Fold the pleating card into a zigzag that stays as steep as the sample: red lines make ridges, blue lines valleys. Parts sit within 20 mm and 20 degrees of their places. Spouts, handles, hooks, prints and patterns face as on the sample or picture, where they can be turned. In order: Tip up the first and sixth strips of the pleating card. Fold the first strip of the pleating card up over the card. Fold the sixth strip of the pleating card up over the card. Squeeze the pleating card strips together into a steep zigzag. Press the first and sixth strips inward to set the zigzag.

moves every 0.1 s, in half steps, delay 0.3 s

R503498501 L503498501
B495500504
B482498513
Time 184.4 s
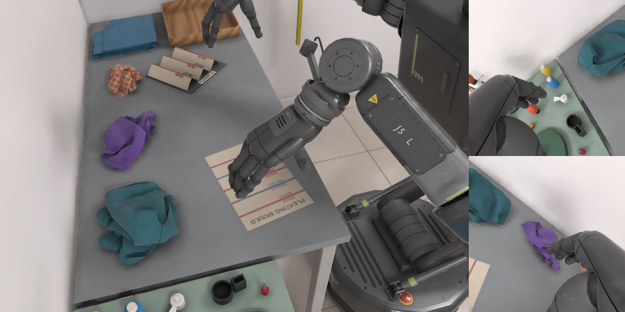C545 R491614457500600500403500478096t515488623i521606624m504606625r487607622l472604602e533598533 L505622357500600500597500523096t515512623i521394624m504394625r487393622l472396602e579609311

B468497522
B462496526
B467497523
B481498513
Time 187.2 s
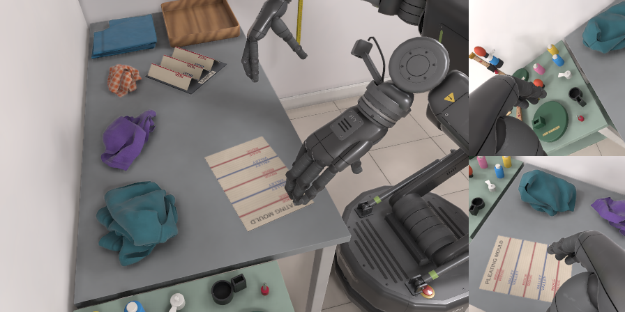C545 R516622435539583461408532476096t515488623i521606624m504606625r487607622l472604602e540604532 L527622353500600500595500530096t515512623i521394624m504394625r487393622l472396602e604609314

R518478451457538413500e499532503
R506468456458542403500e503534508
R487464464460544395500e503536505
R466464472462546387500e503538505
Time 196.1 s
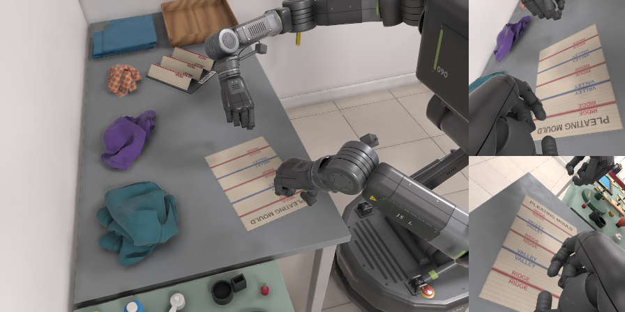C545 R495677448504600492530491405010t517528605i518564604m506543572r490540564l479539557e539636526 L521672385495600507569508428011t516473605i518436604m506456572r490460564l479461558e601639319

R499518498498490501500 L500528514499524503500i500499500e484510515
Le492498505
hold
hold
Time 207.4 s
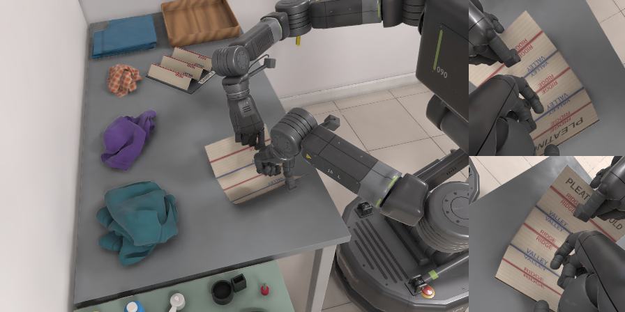C545 R498680441490597520541522412025t516519606i516575607m506543574r490540566l478539560e533631514 L516680402509598480541478412026t516481606i516425608m506456575r490460566l478461560e578634340

R493518516487500494500 L511518484513500506500
R493522516483500492500 L509522485516500507500
R495524515483500492500 L508526486517500508500t501500500
R496524512483500492500 L509526487518500510500
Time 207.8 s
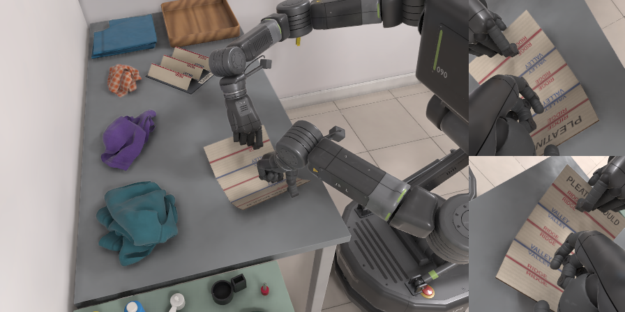C545 R496683443493599514542515410025t516519606i516575607m506543574r490540566l478539560e535633516 L517683399506599486542485410026t516481606i516425608m506456575r490460566l478461560e582637337

R498524508483500492500t501500500 L508524490518500510500
R499520506484500493500 L505520492517500508500
R500518504487500494500 L502518496513500506500
R501516502490500495500 L503516498510500505500
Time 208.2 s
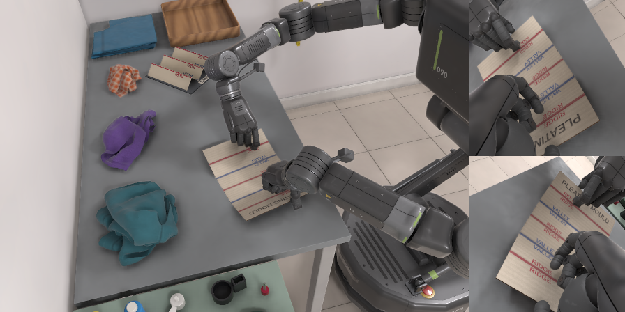C545 R495689446500600501542501409025t516519606i516575607m506543574r490540566l478539560e537638519 L518689397500600499542499409026t516482607i516425608m506456575r490460566l478461560e589644332

R502516499493500497500 L502516499508500505500t500499499e510510496
R503512498494500499500 L501514502
R504508495e498500494 L499508506503500501500
R506502491t499501499e496496493 L498502508
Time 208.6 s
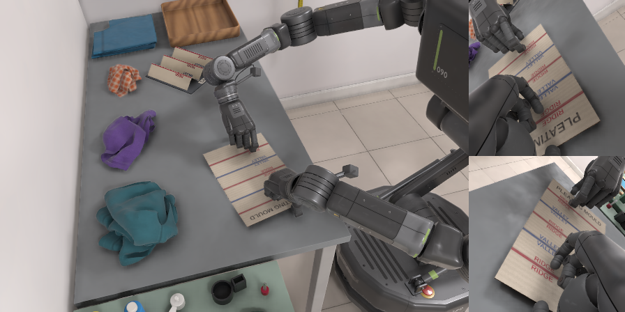C545 R495694447504600491542491410026t517518607i516575607m506543574r490540566l478539560e539643520 L518693396495600509542510410026t517482607i516425608m506456575r490460566l478461560e595649329

R507500489 L497498511t500498499
R509500487t499502499 L499500513
Rt500503499
Rt500504499 L499500510t500496499
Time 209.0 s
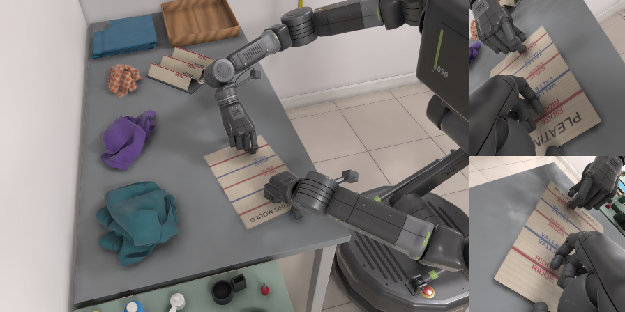C545 R495695446504599490542489410028t517517607i516575607m506543574r490540566l478539560e539642520 L518695396495599510542511410027t517483607i516425608m506456575r490460566l478461560e595650329

hold
Rt500503499 Lt500497499
hold
Lt499498499
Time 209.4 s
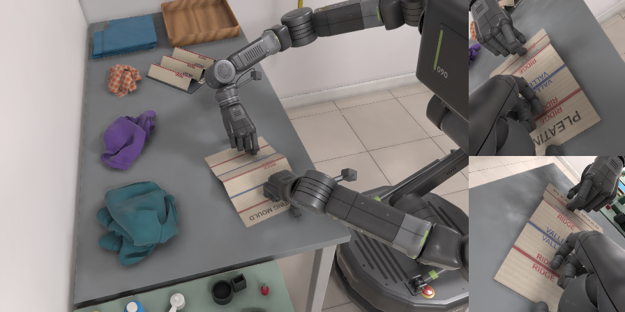C545 R495695445504599490542489410027t517518607i516575607m506543574r490540566l478539560e539643519 L518695398495599510542511410026t517482606i516425608m506456575r490460566l478461560e594650330

hold
Rt501502499i500499501 L501498502
hold
Lt500499500
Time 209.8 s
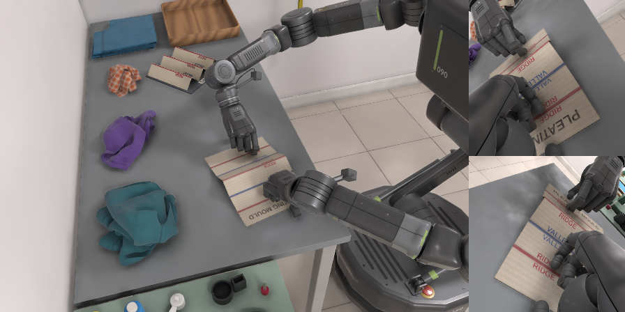C545 R495695445504599490542489410026t517519606i516576607m506543574r490540566l478539560e539643519 L518695398495599510542511410025t517481606i516425608m506456575r490460566l478461560e594650330

hold
hold
R501498502 L503498498
R500498507t500501500i500501500 L506498491t500500499
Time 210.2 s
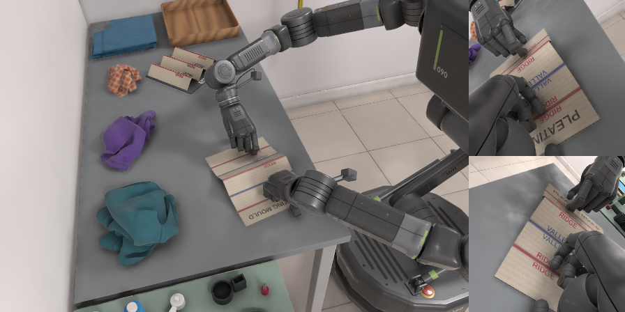C545 R495695445504599490542489410025t518519606i516575608m506543574r490540566l478539560e539643519 L518695398495599510542511410025t517481606i516425608m506456575r490460566l478461560e594650330

R496496512 L509494485
R493490516t499500500 L510490482
R493480516500502500500 L509482485500496500500t499501501
R495472515500508500500t499499501 L509474485502488499500
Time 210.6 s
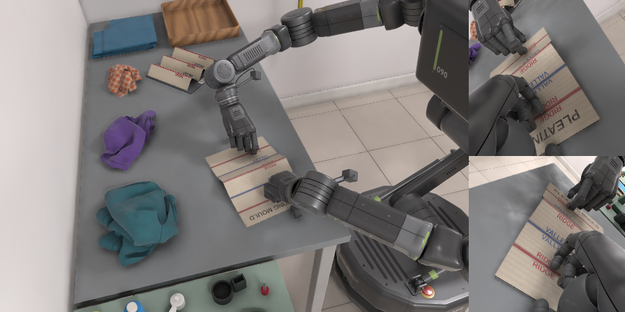C545 R495695447504599490542489410024t518520606i516575608m506543574r490540566l478539560e539643520 L519695396495599510542511410025t517481606i516425608m506456575r490460566l478461560e595650329

R497460511497516499500 L507464489504478500500
R500450507493522500500 L504456495506468501500
R502448503493526500500t500499500 L503456498507462500500
R504454502493528500500 L503462498507462500500
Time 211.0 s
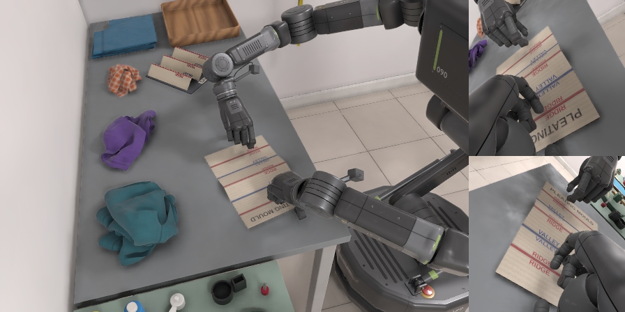C545 R493691449504599490538489408025t517520606i516576608m506543574r490540566l478539560e539641522 L520691393495599511547512413026t516481606i516425608m506456575r490460566l478461560e597649327

R502466496493530500500 L502474496507462500500
R504482488492530498500 L501486494507462500500
R507492474492528498500e510498520 L501494490507460500500
R512496462493528500500 L499496484507460500500
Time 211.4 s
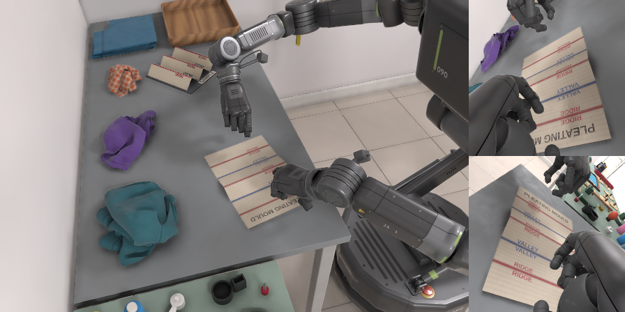C545 R493681450501599484520484403026t517519607i516576608m506543574r490540566l478539560e542639530 L520683393491599514568516429026t516481607i516425608m506456575r490460566l478461560e601646322

R514494451493528500500 L498496482508460502500
R517496444493528500500 L498496482508462502500
R515498445493528500500 L499498484507462500500
R516498450493528500500 L498498485507462500500
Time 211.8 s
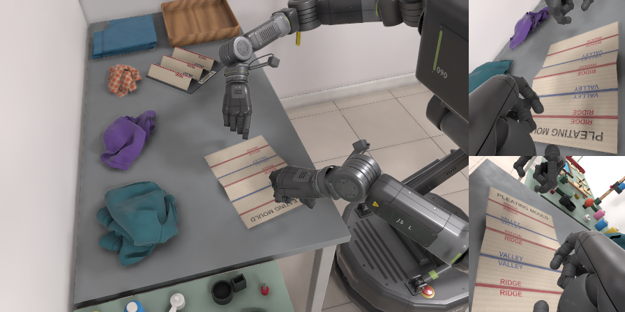C545 R495679444498598478499478402026t517519607i516576608m506543574r490540566l478539560e545638534 L520682390487598516586519452026t516481607i516425608m506456575r490460566l478461560e605648320

R513498456493528500500 L497498488507460500500
R513498461493528500500 L498500489507460500500e501518513
R513500464491530501500 L499500491507462500500
R512504466491530501500 L500502493507462500500
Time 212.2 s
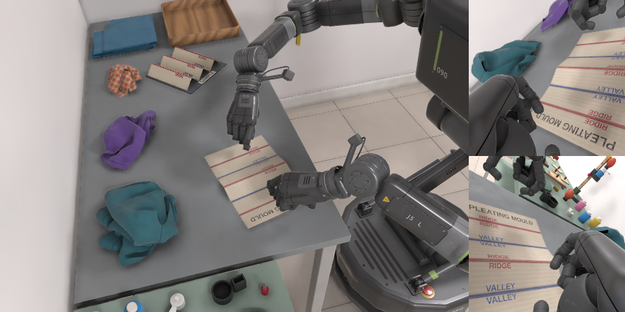C545 R497679431493596474477473406026t517519607i516576608m506543574r490540566l478539560e544639533 L518681387481597517596522483026t516481607i516425608m506456575r490460566l478461560e609653321

R513508468492528498500 L500504493507460500500
R511506469492528498500 L498502494506462501500
R510508470493528500500 L498504494507462500500
R510510470493530500500 L498506497507462500500
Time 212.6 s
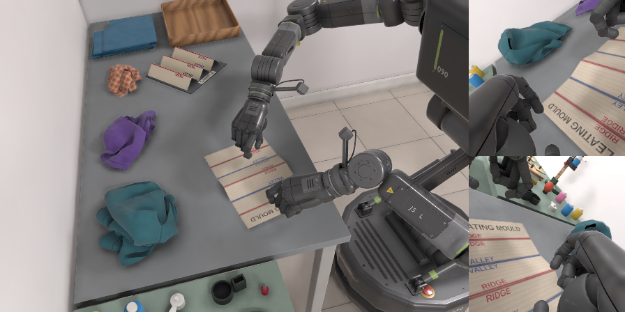C545 R499680424488595470458468415026t517519607i516576608m506543574r490540566l478539560e545642531 L518682385476596516597522512026t516481607i516425608m506456575r490460566l478461560e608658325

R509510473493528500500e506544472 L498508497506464501500
R507510474494522502500 L498508497504470500500
R504508481496514500500 L501506497503482501500
hold
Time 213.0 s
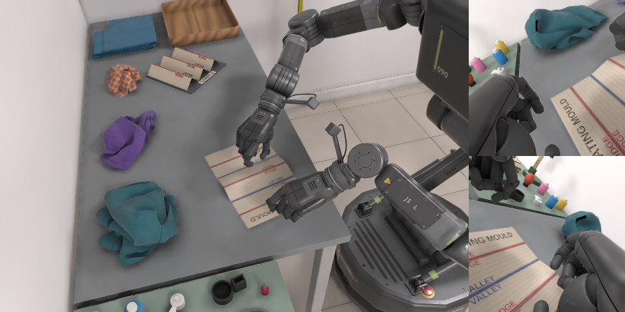C545 R501683418482593468442464427026t517519607i516576608m506543574r490540566l478539560e546651526 L517683384472595514590521539026t516481607i516425608m506456575r490460566l478461560e606664331

R502498499 L502498499500498500500
hold
hold
hold
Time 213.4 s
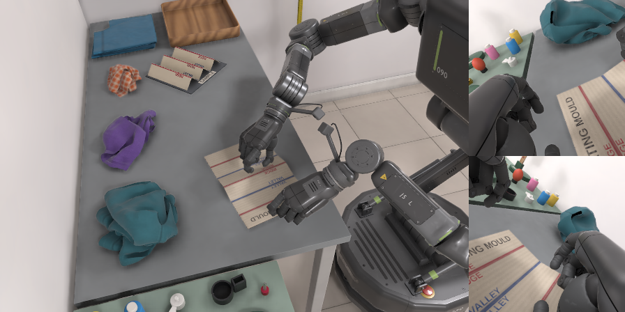C545 R501684415480593468437463432026t517519607i516576608m506543574r490540566l478539560e547655524 L517684383470595513586521546026t516481607i516425608m506456575r490460566l478461560e606666333

Li500499500
Lt516491503i500491504m500500508r500500502
Lt539473501i501470509m498486535r500501517l501502506
Lt549453489i505448499m497441550r496473549l496490533
Lt535440474i507446485m498398522r493420545l486453543
Lt505440466i508466483m500411494r493401514l480424523
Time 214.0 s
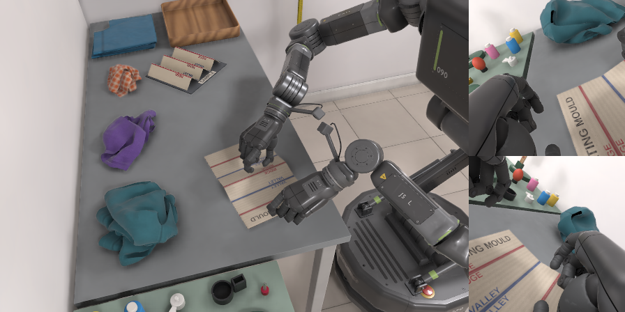C545 R501684415480593468437463431026t517519607i516576608m506543574r490540566l478539560e547655524 L516684383471595513586520546024t526477609i516419611m506457580r490460567l478461560e605666333

Lt489458473i506485489l484431495
Lt486481488i504496497m501489492l491465485
Lt494500503i498511511m500508506r500497497l497490492
Lt496515512i491542527m499548519r501527514l500508505
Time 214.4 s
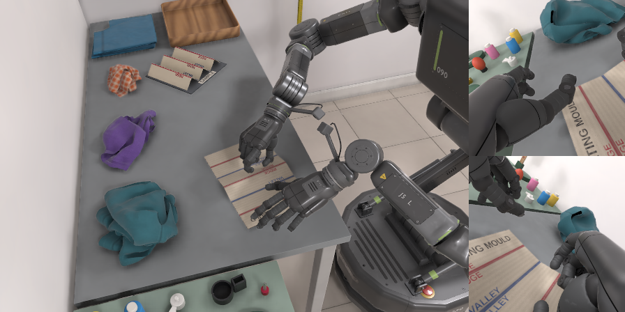C545 R501684415480593468437463431026t517519607i516576608m506543574r490540566l478539560e547655524 L516684383471595513586520546034t570408580i524360600m504357612r483374613l462403603e605666333

Lt489529514i491573527m500590498r505577508l509542513
Lt477540507i495574514m502586464r506590474l518573492
Lt469542496i500554500m504552450r505564449l517564465
Li502527495m502515467r502523455l518531458
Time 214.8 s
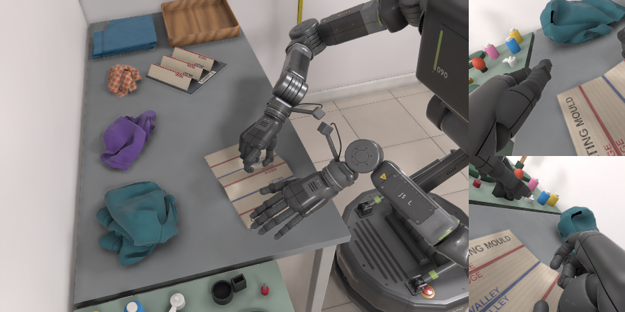C545 R501684415480593468437463431026t517519607i516576608m506543574r490540566l478539560e547655524 L516684383471595513586520546017t558402580i522372612m504369619r483368609l458385592e605666333

Lt486517495i501509498
Li500503499m500500496r500499496l499501492
Lt496503498m500500498r501500499l500500497
Rt516509503i500509504m500500508r500500502
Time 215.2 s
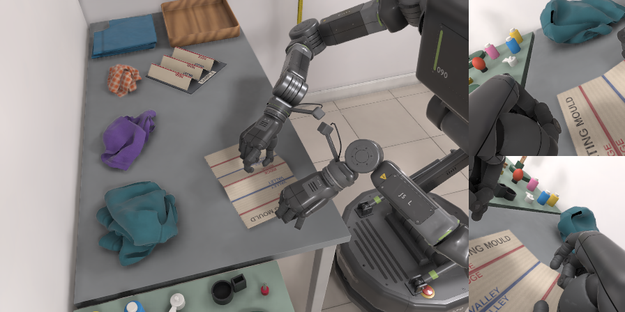C545 R501684415480593468437463431026t517519607i516576608m506543574r490540566l478539560e547655524 L516684383471595513586520546000t526452583i518450625m506456577r489460569l478461564e605666333

Rt539527501i501530508m498514534r499501521l501498506 Lt499501499
Rt549547489i505553499m497559550r496531550l496510532
Rt535560473i507554485m498602522r493584542l486546544
Rt505560466i508534483m500590495r493600508l479578521
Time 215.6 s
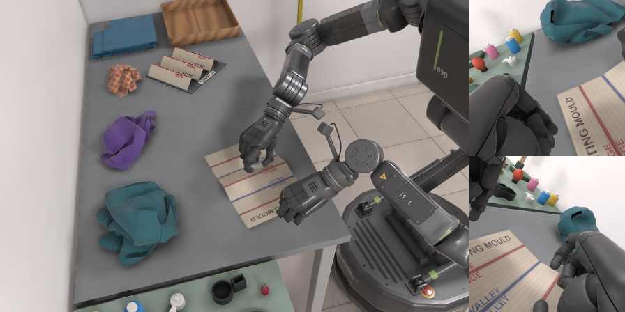C545 R501684415480593468437463431024t526523609i516581611m506543580r490540568l479539560e547655524 L516684383471595513586520546000t521456580i517452625m506456574r490459566l477462559e605666333

Rt490540475i506513490r497567486l483569496
Rt486519489i504504497m501511491l491535485
Rt494501502i498489511m500492506r500501499l498509493
Rt495486510i491459526m500452518r501476513l501492505
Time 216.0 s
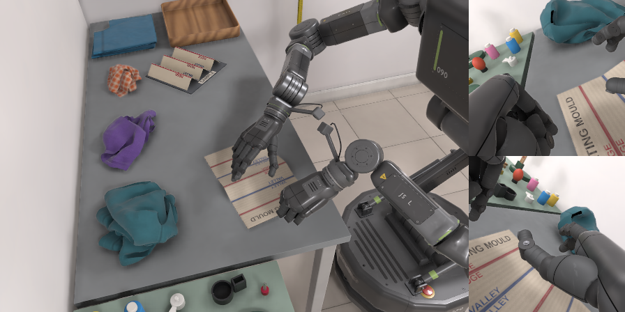C545 R501684415480593468437463431034t570593579i524640600m504643612r483629611l461598602e547655524 L516684383471595513586520546000t521456580i517452624m506456574r490460566l478462559e605666333

Rt488471514i491427527m501410498r504425508l509458513
Rt476460508i495427514m502414464r507408471l517428492
Rt469457496i500445500m502448451r505435451l517436465
Rt477472493i501474496r503476460l519469461
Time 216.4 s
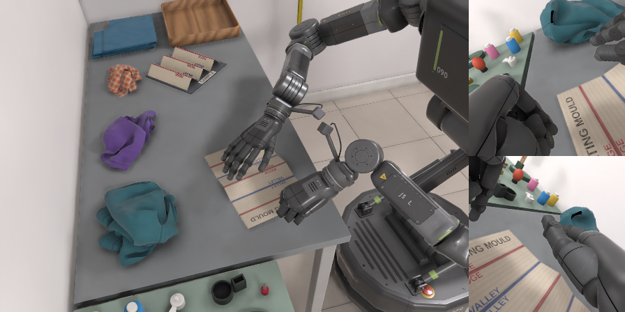C545 R501684415480593468437463431016t558598579i522627613m504632619r483632609l458615592e547655524 L516684383471595513586520546000t521456580i517452624m506456574r490460566l478462559e605666333

Rt486483497r501497485l507495478
Rt495495498i500496499m500500496r500499493l501499492
R503500501499500503500i500497499l501500495
R504504500494504506500t498498499m500500498l500500497
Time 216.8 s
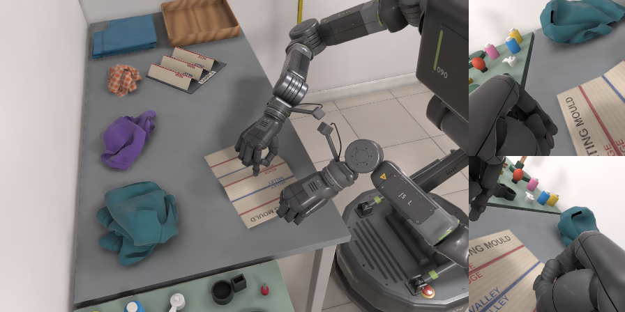C545 R501684415480593468437463431000t528550584i517551626m506544579r490541573l478539569e547655524 L516684383471595513586520546000t521456580i517452624m506456574r490460566l478462559e605666333

R506506501490506511500t499499499
R508508502487506513500t499499499
R506510501485508514500t499500499
R506516501486508511500
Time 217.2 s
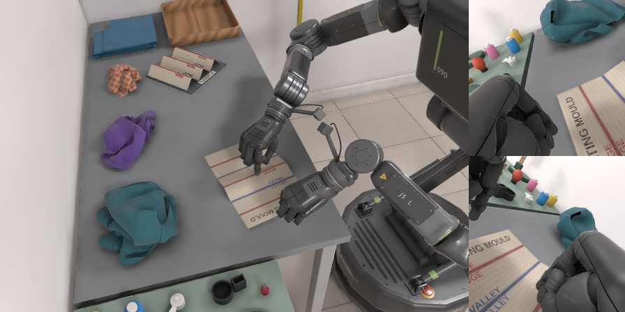C545 R502685415477591466437459434000t522545582i517548625m506544574r490540567l478539560e549658524 L516684383471595513586520546000t521456580i517452624m506456574r490460566l478462559e605666333

R506522501488506510500
R503526501
R502528499
R502528499
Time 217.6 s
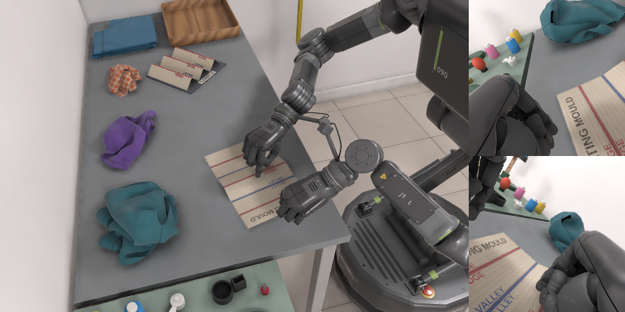C545 R502687415468586459438449440000t521544581i517548625m506543574r490540566l478539560e555665525 L516684383471595513586520546000t521456580i517452624m506456574r490460566l478462559e605666333

R503530501
R503534501
R500540500 L500500500
R500540500
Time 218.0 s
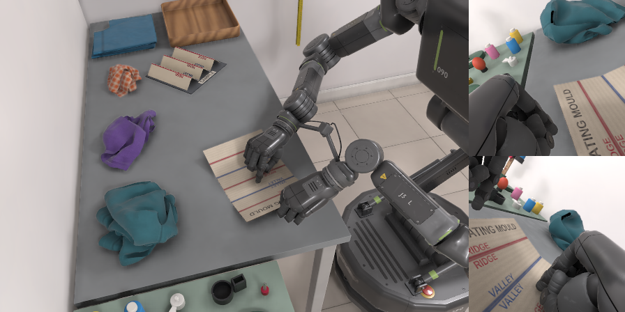C545 R502692415465583457439445443000t521544581i517548625m506543574r490540566l478539560e559669525 L516684383471595513586520546000t521456580i517452624m506456574r490460566l478462559e605666333

R497540499505502497500i501497499
hold
hold
L493504507499500498500
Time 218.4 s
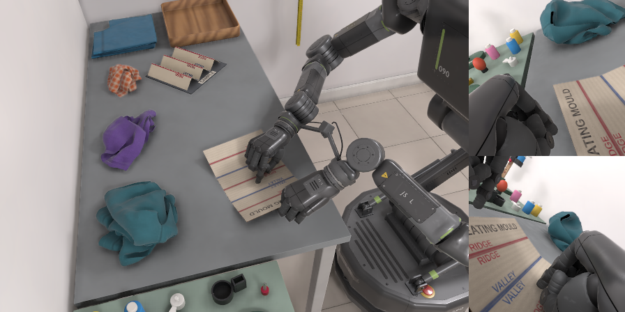C545 R503692415464582455440443444000t521544581i517552626m506543574r490540566l478539560e561671525 L517684384471595513586520546000t521456580i517452624m506456574r490460566l478462559e605666333

L490506514
Ri500495498 L488504515e486498511
Ri500494498 L490502511e488496507
Ri501494498 L493512504
